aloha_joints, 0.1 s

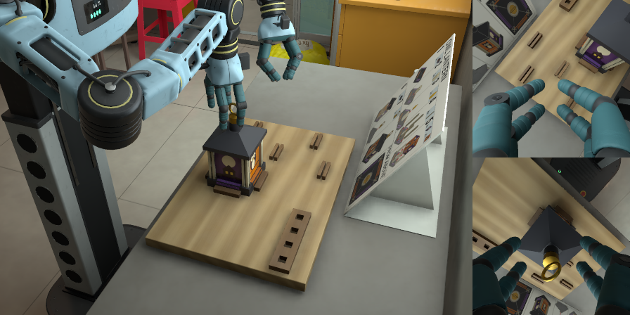R joints 67 21 -77 110 -109 101 135, 376 -10 215, 0 0 -100, -63 78 0, 72, tips 19 -45 132, 19 43 132, -19 42 132, -19 -42 132. L joints 77 78 -95 126 -99 47 -98, 432 203 198, 29 -41 -87, -82 -57 0, 15, tips 19 15 131, 19 -15 131, -19 -16 131, -19 15 131. Torso joints 757. Base. Camera 736 -826 798, -30 72 -62, 93 36 -3
[1.348, 1.359, -1.666, 2.192, -1.726, 0.823, -1.710, 0.13, 0.019, 0.015, 0.131, 0.019, -0.015, 0.131, -0.019, -0.016, 0.131, -0.019, 0.015, 0.131, 1.176, 0.364, -1.347, 1.912, -1.898, 1.758, 2.362, 0.64, 0.019, -0.045, 0.132, 0.019, 0.043, 0.132, -0.019, 0.042, 0.132, -0.019, -0.042, 0.132, 0.757, 0.000, 0.000, 0.000]

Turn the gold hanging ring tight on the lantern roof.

[1.347, 1.359, -1.667, 2.191, -1.728, 0.822, -1.710, 0.14, 0.019, 0.015, 0.131, 0.019, -0.016, 0.131, -0.019, -0.016, 0.131, -0.019, 0.016, 0.131, 1.347, 0.372, -1.354, 1.896, -1.699, 1.800, 2.260, 0.72, 0.019, -0.048, 0.131, 0.019, 0.048, 0.131, -0.019, 0.048, 0.131, -0.019, -0.048, 0.131, 0.757, 0.000, 0.000, 0.000]
